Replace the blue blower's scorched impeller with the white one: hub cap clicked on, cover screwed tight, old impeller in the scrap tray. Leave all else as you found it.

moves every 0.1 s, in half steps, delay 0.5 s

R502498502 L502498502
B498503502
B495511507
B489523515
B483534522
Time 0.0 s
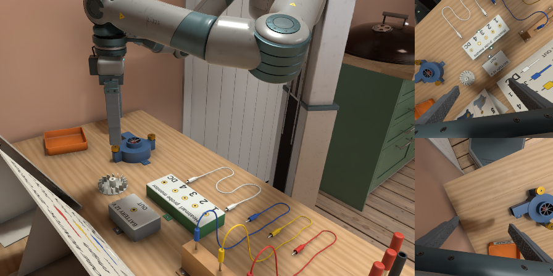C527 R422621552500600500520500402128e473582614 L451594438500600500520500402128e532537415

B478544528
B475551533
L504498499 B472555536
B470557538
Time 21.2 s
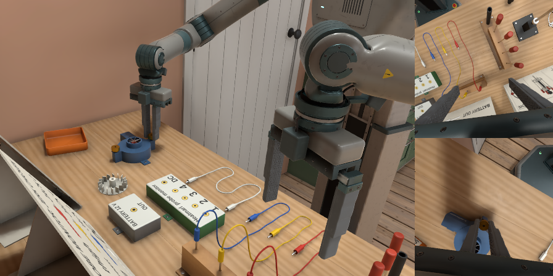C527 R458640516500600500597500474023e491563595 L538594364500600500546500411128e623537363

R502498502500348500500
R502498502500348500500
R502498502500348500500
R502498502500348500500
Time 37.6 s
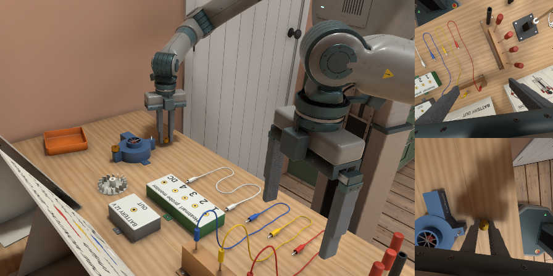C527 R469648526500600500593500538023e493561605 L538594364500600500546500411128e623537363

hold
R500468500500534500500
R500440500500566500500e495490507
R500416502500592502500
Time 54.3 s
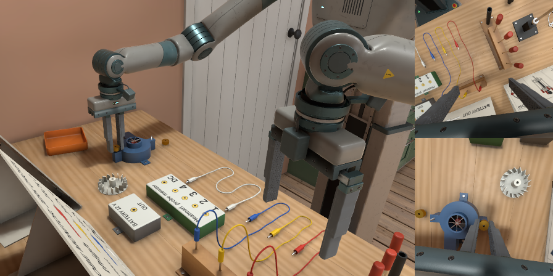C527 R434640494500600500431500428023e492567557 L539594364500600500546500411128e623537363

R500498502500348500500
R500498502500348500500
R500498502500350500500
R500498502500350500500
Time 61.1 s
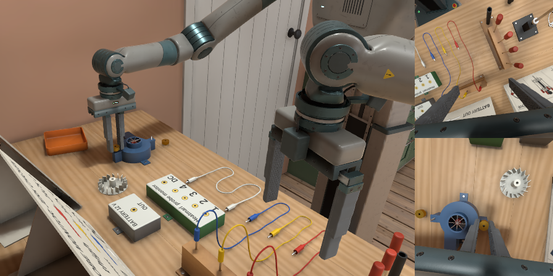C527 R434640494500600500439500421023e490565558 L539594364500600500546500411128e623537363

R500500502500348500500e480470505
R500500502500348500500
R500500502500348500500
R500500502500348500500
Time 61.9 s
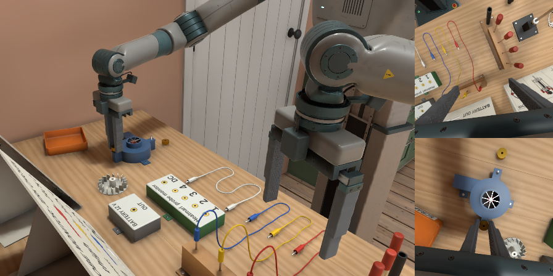C527 R434639494500600500587500451023e484557562 L539594364500600500546500411128e623537363

R502500502500348500500e487474494
R502500502500348500500
R502500502500348500500
R502500502500348500500
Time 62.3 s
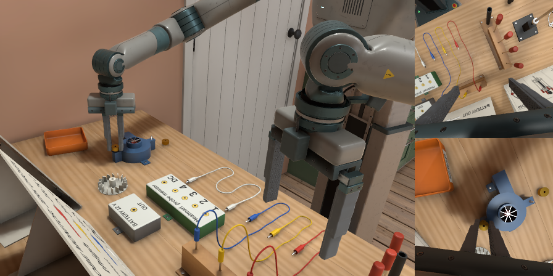C527 R434639494500600500597500524023e482555562 L539594364500600500546500411128e623537363

R502500502500348500500
R502500502500356500500
R502500502500396500500
R502500502500442500513
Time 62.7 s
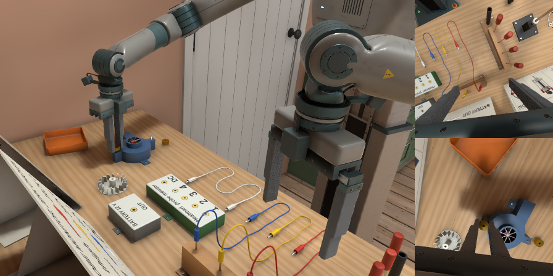C527 R434639494500600500545500589023e480551563 L539594364500600500546500411128e623537363

hold
hold
hold
hold
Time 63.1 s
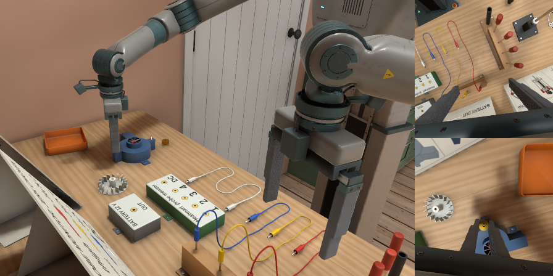C527 R434639494500600500462500593023e479548563 L539594364500600500546500411128e623537363

hold
hold
R500496502500548500500
R501498504500596500500
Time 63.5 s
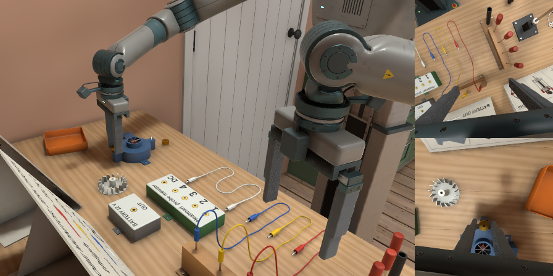C527 R434640494500600500440500580036e479548563 L539594364500600500546500411128e623537363

R502498504500634500500e507512493
R502498504500646500500
R502498502500650500500
R502500502500652500500
R502498502500652500500
R501498504500652502500
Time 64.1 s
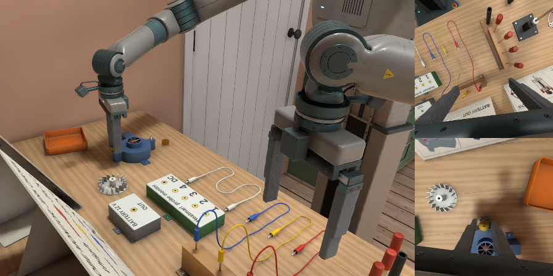C527 R434639494500600500458500591036e479548563 L539594364500600500546500411128e623537363

R501498504500652500500e511516491
R500498502500652500500
R500498502500652500500
R504500501500650500500
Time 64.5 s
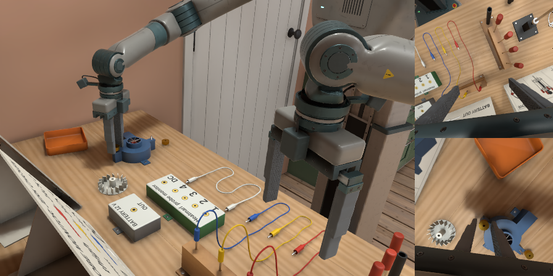C527 R434640494500600500549500587036e481552563 L539594364500600500546500411128e623537363

R502498502500650500500
R502498504500652500500
R501498504500652500500e514518484
R501498504500652500500
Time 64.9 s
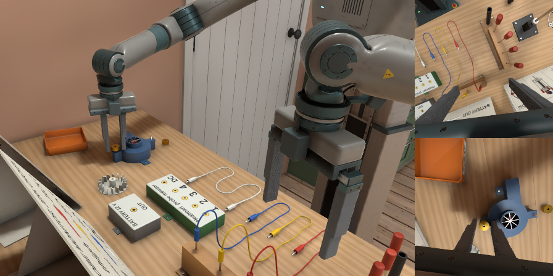C527 R434639494500600500598500520036e483555562 L539594364500600500546500411128e623537363

R502500502500652500500
R502500502500652500500
R502498502500652500500
R500498502500652500500e518520480
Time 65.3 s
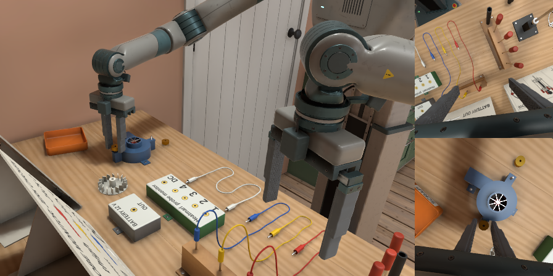C527 R434639494500600500579500439036e485559561 L539594364500600500546500411128e623537363

R502498502500652500500
R501498504500652500500
R502498504500652500500
R502498502500650500500
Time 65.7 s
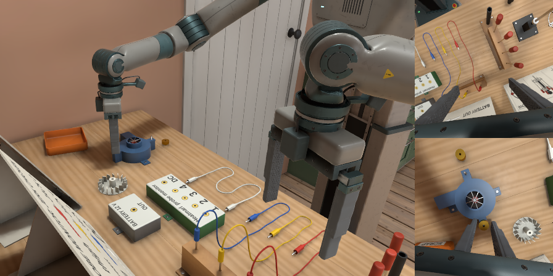C527 R434640494500600500505500400036e489563560 L539594364500600500546500411128e623537363

R502500504502650500500e520520471
R500498502500644500500
R501500504502604500500
R500498502500558502464
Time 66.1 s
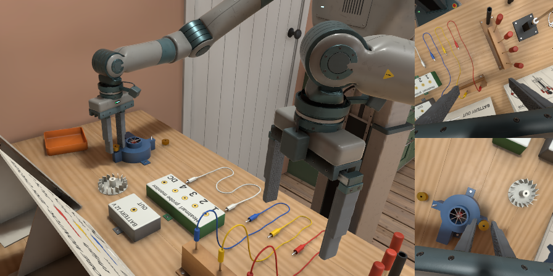C527 R434639494500600500428500431036e492567557 L539594364500600500546500411128e623537363

hold
hold
hold
hold
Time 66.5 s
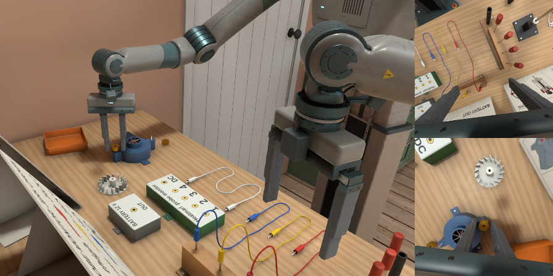C527 R434639494501600500400501498036e495570554 L539594364500600500546500411128e623537363

hold
R501498504500454500500
R501496504500408500500
R501496504500370500500e474472515
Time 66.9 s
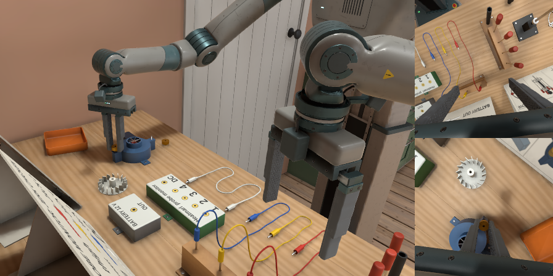C527 R434640494500600500403500523023e496571553 L539594364500600500546500411128e623537363

R501496504500358500500
R501496504500354500500
R501496504500352500500
R501496504500352500500
R501496504500352500500e475468511
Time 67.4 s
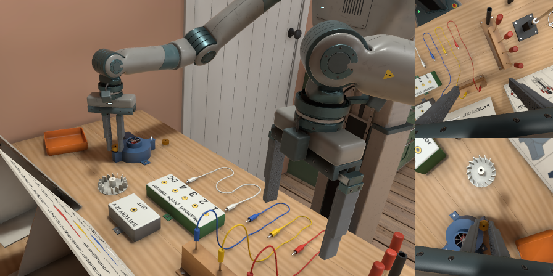C527 R434640494500600500400500494023e495570554 L539594364500600500546500411128e623537363

R500494502500352500500
R500494502500352500500
R500494502500352500500
R500494502500352500500
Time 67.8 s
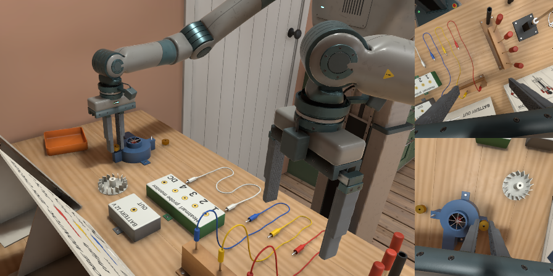C527 R434640494500600500436500423023e491566557 L539594364500600500546500411128e623537363

R500494502500354500500
R500494502500354500500
R500492502500352500500e480470501
R500492502500352500500e482470500
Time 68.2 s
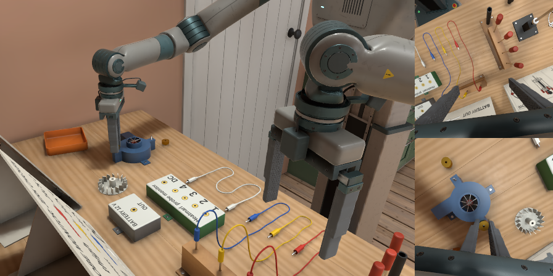C527 R434639494500600500525500403023e487561560 L539594364500600500546500411128e623537363

R500492502500352500500e482470498
R500492502500354500500
R500492502500354500500
R500492502500354500500
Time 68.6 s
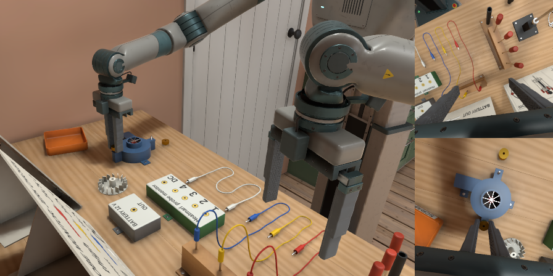C527 R434639494500600500588500453023e485558562 L539594364500600500546500411128e623537363

R502490502500352500500
R502490502500352500500
R502490502500352500500
R502490502500360500500
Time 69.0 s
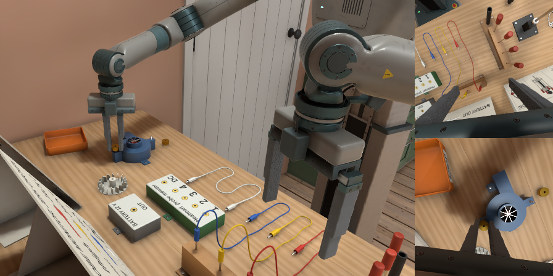C527 R434639494500600500594500534023e482554563 L538594364500600500546500411128e623537363

R502490502500398500500
hold
hold
hold
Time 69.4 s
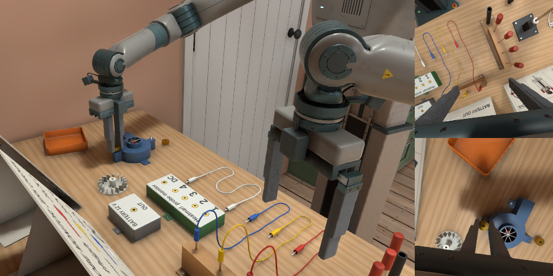C527 R434639494500600500547500588023e481551563 L538594364500600500546500411128e623537363

hold
hold
R502482504500534500500e496490499
R506466499500568500500
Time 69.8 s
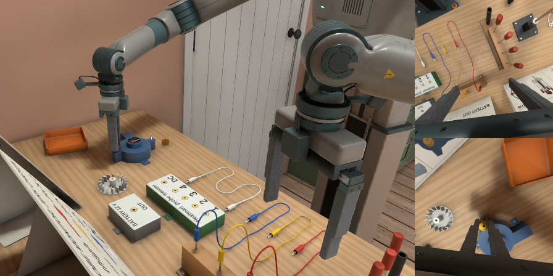C527 R434638494500600500495500600023e479549563 L539594364500600500546500411128e623537363

R529462476500594500500
R556474450500604500500
R574506434500606500500
R576536432500608500500
R554568453500608500500
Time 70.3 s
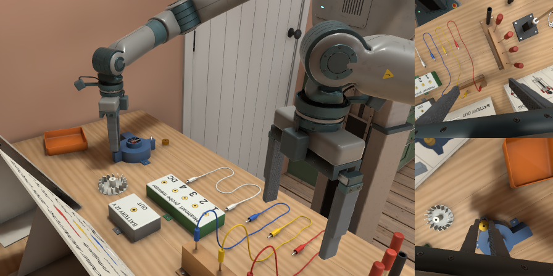C527 R434637494500600500503500600023e479548564 L539594364500600500546500411128e623537363

R531586474500602500500
R511576494498574500500
R504552501
R501524504
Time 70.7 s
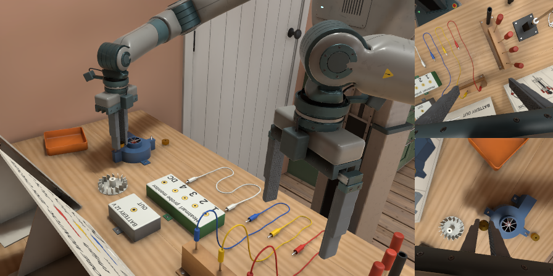C527 R440634488500600500551500586023e480550562 L539594364500600500546500411128e623537363

R502510502500504500517
R502502502500502500500
hold
hold
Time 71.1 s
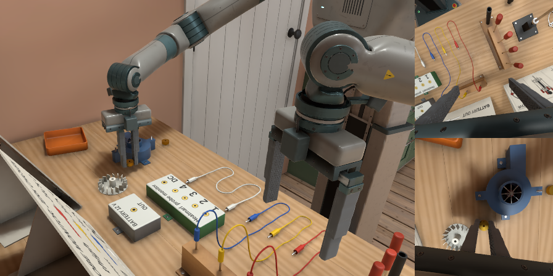C527 R447647481500600500590500543023e487560554 L539594364500600500546500411128e623537363

hold
hold
R502468502500522500500
R502438502500546500500
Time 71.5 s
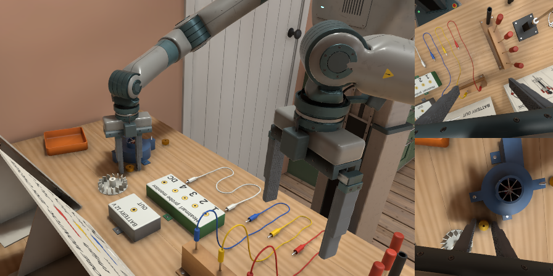C527 R447650481500600500592500539040e488561554 L539594364500600500546500411128e623537363

R500414502500564500500e482476514
R499408508500570500500
R498418533500570500500
R498434561500572500530
R497456589500572498500
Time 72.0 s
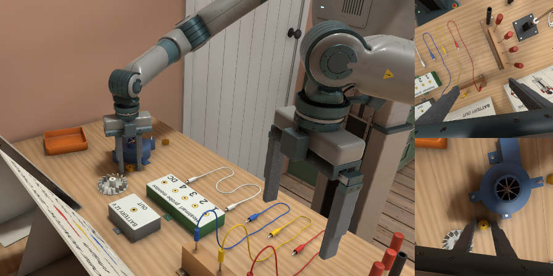C527 R447646481500600500595500530040e487560555 L539594364500600500546500411128e623537363

R497476601500572498500
R495500605500572498500
R496522597500572500500
R497542569500572500500
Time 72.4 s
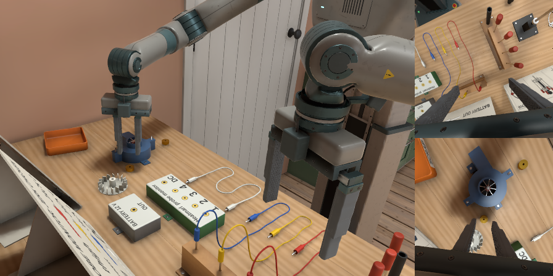C527 R447632485499600500600501491058e484557562 L539594363500600500546500411128e623537363

R501552536500566500500
R502550514502548500500
R502538504
R500520502500510500500
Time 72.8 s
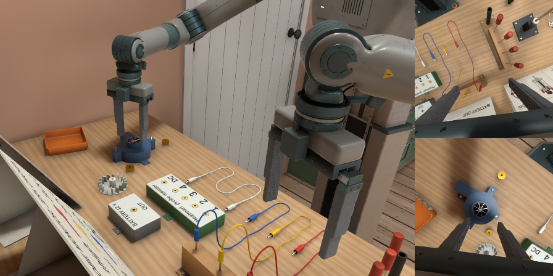C527 R446630499500600500590500456070e485559573 L539594364500600500546500411128e623537363

R501508504500502500473
hold
hold
hold
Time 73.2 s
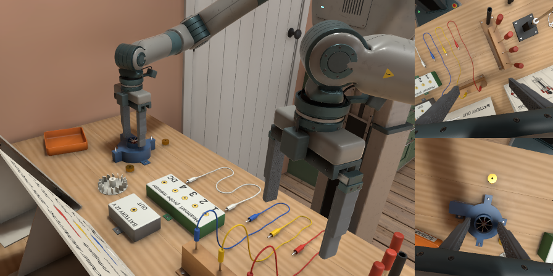C527 R446638505500600500570500428070e489564579 L539594364500600500546500411128e623537363

hold
hold
R502466502498500500495
R508436501
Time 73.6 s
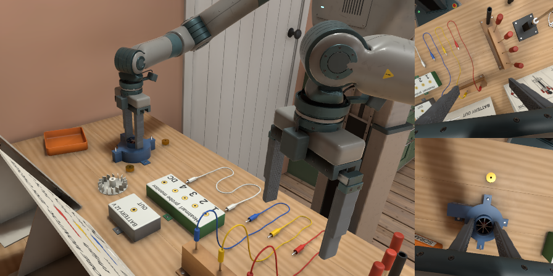C527 R446640505500600500568500427048e490565578 L539594364500600500546500411128e623537363

R538430495
R577450490e502500514
R609484484
R620508480
R618532481
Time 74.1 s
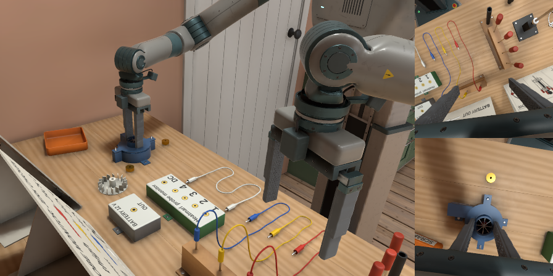C527 R446636505500600500568500427047e489564579 L538594364500600500546500411128e623537363

R609550484
R577574488
R542586495
R516576500
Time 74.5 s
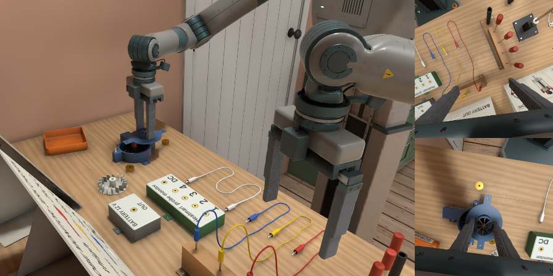C527 R458631503499600500568500427046e490564582 L539594364500600500546500411128e623537363

R504552501500500500500
R502526502
R500510502500500502524
hold
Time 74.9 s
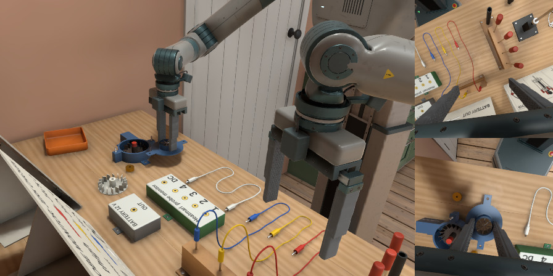C527 R474640500500600500568500427046e496572583 L539594364500600500546500411128e623537363

hold
hold
hold
hold
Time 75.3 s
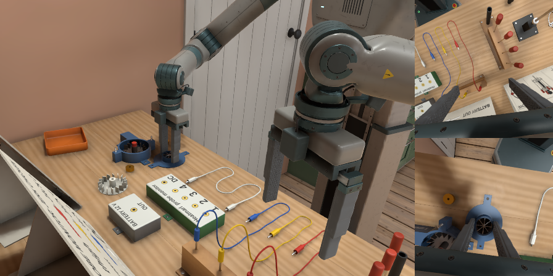C527 R475649500500600500568500427047e499575581 L538594364500600500546500411128e623537363

R500474502
R501450504
R500428502
R497424504
R467428508
R433436515500500498462
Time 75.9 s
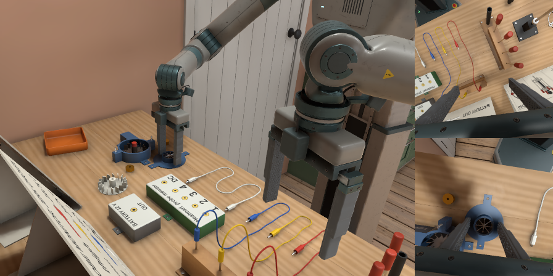C527 R475648500500600500568501427070e499575581 L539594364500600500546500411128e623537363

R400452521
R384470523
R380494524
R388514523
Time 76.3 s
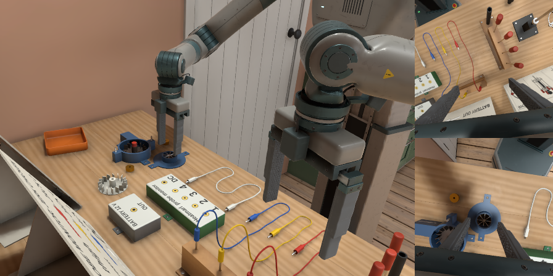C527 R474638500499600500568501427070e497573582 L539594364500600500546500411128e623537363

R422538518
R459552509e497500480
R487552506
R499538504
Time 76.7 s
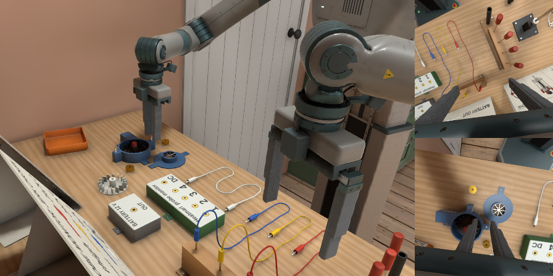C527 R456631503501600500568500427032e490565581 L538594364500600500546500411128e623537363

R500520502
R502510502
hold
hold
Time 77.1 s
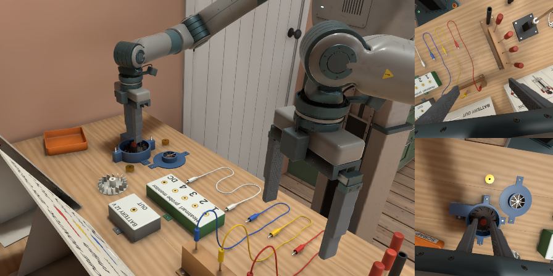C527 R446637505501600500568499427032e489564579 L538594364500600500546500411128e623537363

hold
R500498502500500500468
hold
hold
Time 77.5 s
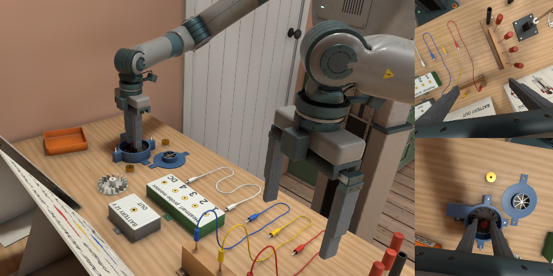C527 R446641505500600500568500427032e489565578 L539594364500600500546500411128e623537363

hold
hold
hold
R500468502
R503440496
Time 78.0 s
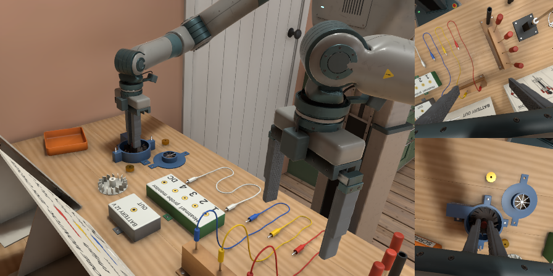C527 R446641505500600500568500427015e490565578 L539594364500600500546500411128e623537363

R518432465
R537452429
R551480397
R555506382
R556530384
R553548392
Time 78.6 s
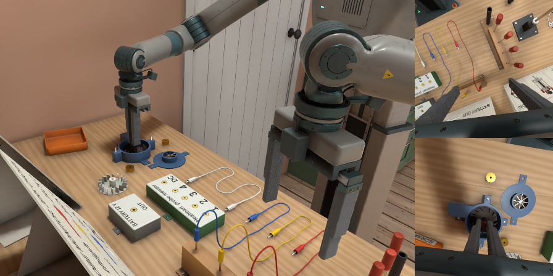C527 R446638505500600500568500427015e489564579 L538594364500600500546500411128e623537363

R537570427
R521584463
R507576491498500502500
R502552500
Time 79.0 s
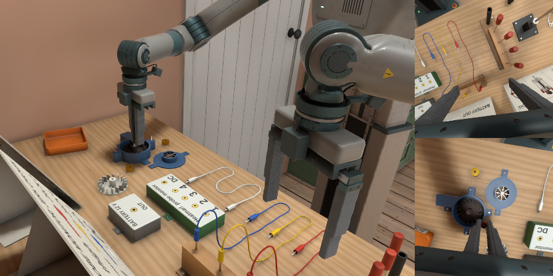C527 R454633489501600500568500427015e489565564 L539594364500600500546500411128e623537363

R500526502
R500510502500500500517
R502502502500500500500
hold
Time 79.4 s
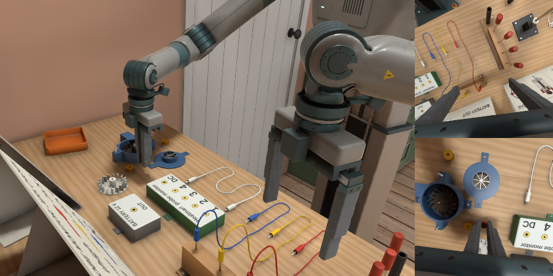C527 R459645477501600501568500427015e494569553 L539594364500600500546500411128e623537363

hold
hold
hold
R501472504e488488504
